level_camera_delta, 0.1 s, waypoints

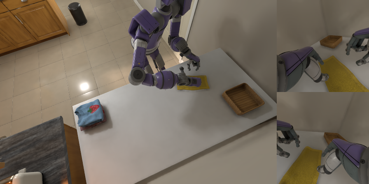R 340 915 548, 15 92 37, 98 -10 -15, 22, tips 15 21 124, 15 73 126, 6 44 74, -10 40 66. L 358 913 672, 4 93 -36, -98 10 15, 22, tips 15 -21 124, 15 -72 126, 6 -43 74, -10 -41 66. Base. Camera 1833, -8 88 47, 100 9 0

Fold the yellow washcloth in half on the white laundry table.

R503499498499495501501t500501500i500500500m500500499r500501500 L497501499499495501501t500500500i501502500m500500500r500500499 B500500500
